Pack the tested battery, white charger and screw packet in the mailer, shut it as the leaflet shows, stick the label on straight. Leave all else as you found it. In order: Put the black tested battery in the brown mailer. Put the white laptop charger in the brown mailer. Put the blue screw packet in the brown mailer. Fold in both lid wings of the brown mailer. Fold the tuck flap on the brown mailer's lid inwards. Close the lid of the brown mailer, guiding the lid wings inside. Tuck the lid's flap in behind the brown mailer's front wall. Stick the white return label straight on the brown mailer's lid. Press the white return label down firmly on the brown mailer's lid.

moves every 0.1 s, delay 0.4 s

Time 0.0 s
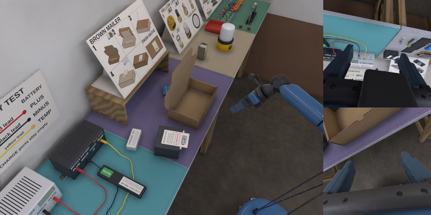C549 R590731452443580516561529573094e669683377 L503710260439577519461493408094e606683288

hold
B502498499
B506493498
B512486495
B518480493
B523474491
B528468489
B532463487
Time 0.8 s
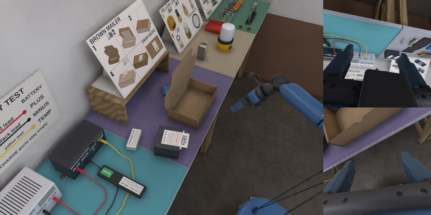C549 R590730455443580517562529573094e668683381 L502711264439577520461493408094e605683292

B535459485
B537457484
B539455484
B540454484
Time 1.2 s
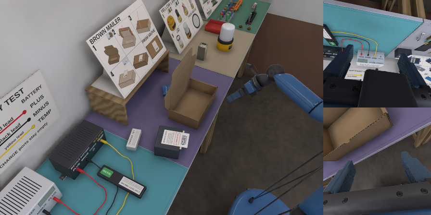C549 R589731476443580518564529571094e665683398 L495710287440577522458493410094e599683311

B539455484
B538456484
B536459485
B532463487
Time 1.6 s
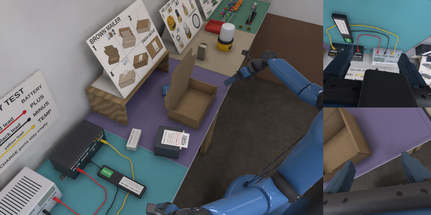C549 R591731504444580521568529567094e663683422 L487710321441577525453493412094e592683339

B528467488
B525471490
B520478492
B514485495
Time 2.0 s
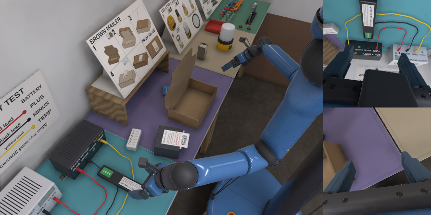C549 R593731531445581523571530564094e661683445 L481710352442577527449493414094e587683365

B508491497
hold
hold
hold
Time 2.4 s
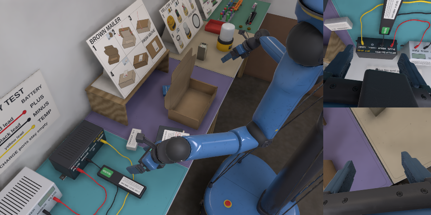C549 R595731546446581524572530562094e661683458 L479710370443577529447492415094e585683380

hold
hold
hold
hold
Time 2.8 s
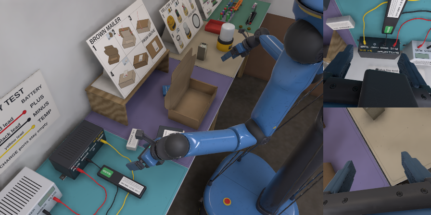C549 R595731546446580525572529562094e661683459 L479710370443577529447493415094e585683381

hold
hold
L497511496499499497484
L493523493498498493500
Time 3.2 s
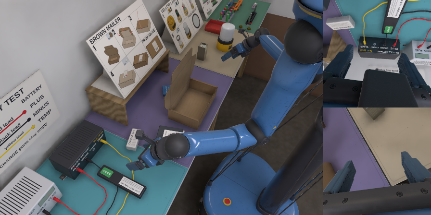C549 R595731547446581525572529562094e661683459 L479710371443577529447493415094e585683381

L489532490497498490500
L488539488497498489500
L487542487497497488500
L488540487496496488500
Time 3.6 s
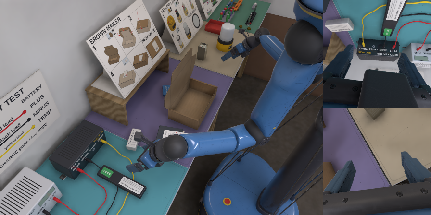C549 R595731546446580525572529562094e661683459 L477715369447580527448494415094e582683380

L490533489496497490500
L493525491497498493500
L497513495498499496500
hold
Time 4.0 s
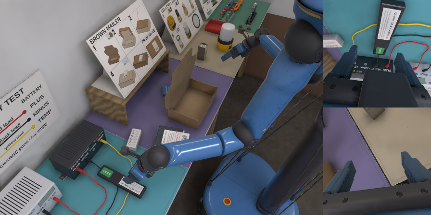C549 R595731546446580525572529562094e661683459 L472733364461590521451499413078e570681377

hold
hold
L500500500
L494505503
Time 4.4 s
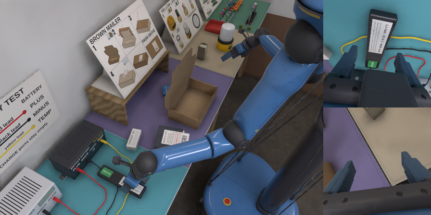C549 R595731546446580525572529562094e661683459 L470740361467593518453500412078e565679375

L484512508
L481518510
L486521507
L491519505
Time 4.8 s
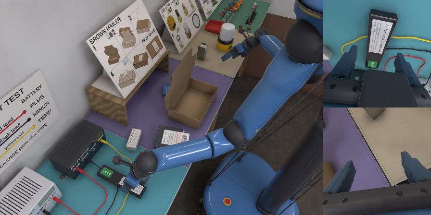C549 R595731546446580525572529562094e661683459 L469741362467593518453500412078e564679375

L495515503
L497510502500499500460
L498506501500500500460
L499503501500500501460
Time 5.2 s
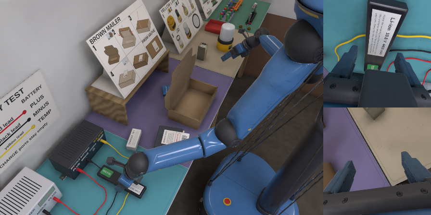C549 R595731546446581525572529562094e661683459 L462750365467593518452500412078e557676375

hold
L500500500500500500461
hold
hold
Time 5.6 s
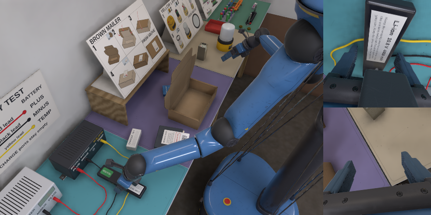C549 R595731546446580525572529562094e661683459 L461753366467593518453500412076e555675374

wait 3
L502486501
L505473504500501500500
L517469513499507499500
L532470523497514498500
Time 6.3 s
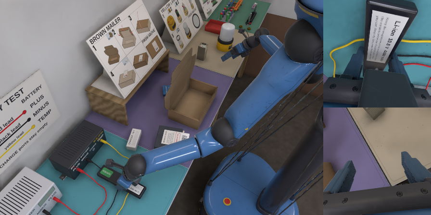C549 R595731546446580525572529562094e661683459 L461753366467593518453500412052e555675374

L539472528497517498500
L541475531498518498500
L541479532498518498500
L541481532498518498500
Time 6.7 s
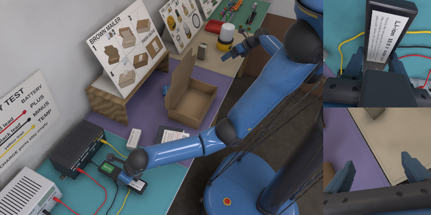C549 R595731546446581525573529562094e661683459 L466743370469593519446500416052e564679378

L541484533499518498500
L541487534499518498500
L542490536499518498500
L542492537500518498500
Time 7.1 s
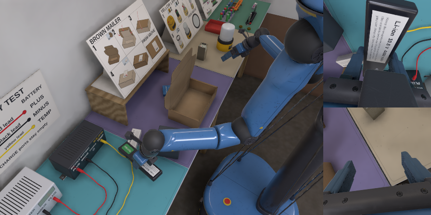C549 R595731546446580525573529562094e661683459 L484733383477595521426498433052e578683382

L542493537501518499500
L541494538501518499500
L540496539501518499500
L538498541501518499500
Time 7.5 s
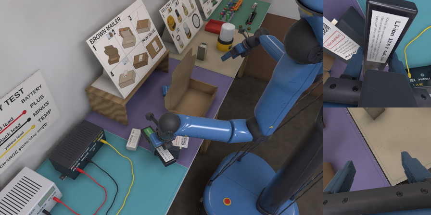C549 R595731546446580525573529562094e661683459 L502728398486596524411499455052e591684384

L536499543502518499500
L533500545503518498500
L530501547503518499500
L527503548503518499500
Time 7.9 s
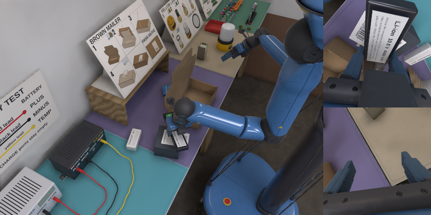C549 R595731546446580525573529562094e661683459 L520726415495596527402500481052e601683382

L524505549504518499500
L522506551504518499500
L521505552504517500500
L520505550504516500500
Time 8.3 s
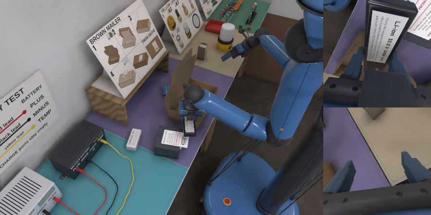C549 R595731546446580525573529562094e661683459 L534726435504596529400501508052e600683379

L517505542504514499500
L513503533504511499500
L507501519503506500500
hold
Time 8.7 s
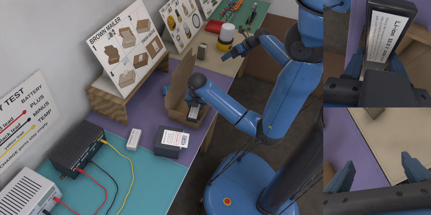C549 R595731546446581525573529562094e661683459 L544729456512594531406501533052e592684383

hold
hold
L500518500
L500537500
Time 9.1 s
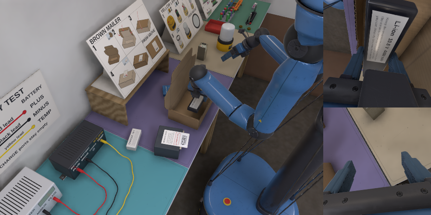C549 R595731546446581525573529562094e661683459 L548731468517593533411500546052e589684387

L500542500
L500536500
L500525499
L500515499500500500515
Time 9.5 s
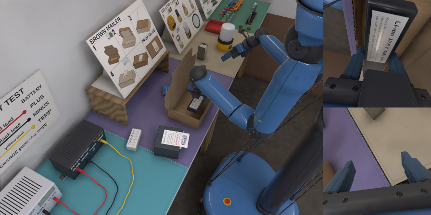C549 R595731546446580525572529562094e661683459 L548737468517593533411500546052e589684387

L500506500500500500506
L500499500
hold
hold
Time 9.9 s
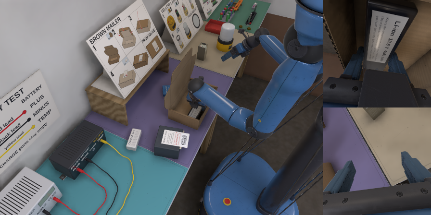C549 R595731546446581525573529562094e661683459 L548751468517593533411500546052e588684388

hold
hold
hold
hold
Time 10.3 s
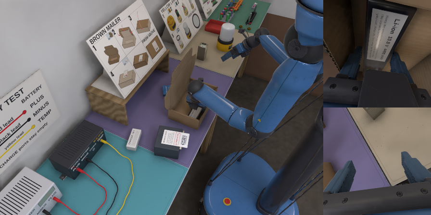C549 R595731546446580525572529562094e661683459 L548751468517593533411500546057e588684388

L500486500
L500471499500500500514
L498460495
L495457489
L488470474500498500500
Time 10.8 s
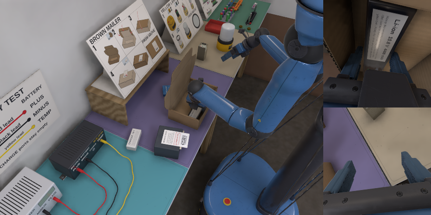C549 R595731546446580525572529562094e661683459 L548749468517593533411500546058e589684387

L481486459500496500500
L477494452499496500500
L474495452499496500500
L469496456499496500500
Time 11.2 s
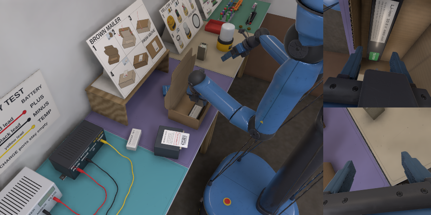C549 R595731546446580525572529562094e661683459 L545733462516593534410499545058e591684385

L464496462499496500500
L457496469499496500500
L452497474499495500500
L449497479499495500500
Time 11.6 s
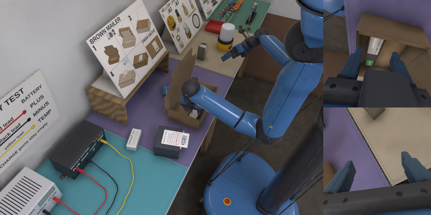C549 R595731546446580525572529562094e661683459 L534730442514593535408500539072e595684382

L448497483499496500500
L447498484499496501500
L448499484499496501500
L449504483499496501500
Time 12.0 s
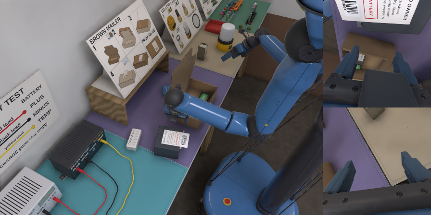C549 R595731546446580525572529562094e661683459 L514729431512593535405500532072e583683387

L450510482499496501500
L453516480500496500500
L456520480500496500500
L464519482500496501500
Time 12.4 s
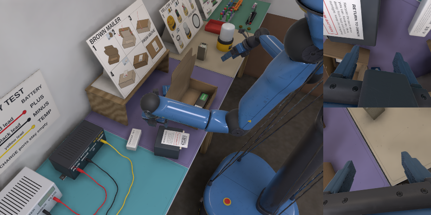C549 R595731546446580525572529562094e661683459 L491729424510593535404500527072e564679389

L473514486499497501500
L486508492499498501500
hold
hold
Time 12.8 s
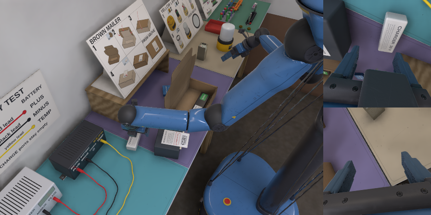C549 R595731546446580525572529562094e661683459 L472737415509593536402501521072e546672388

hold
hold
hold
L500514505
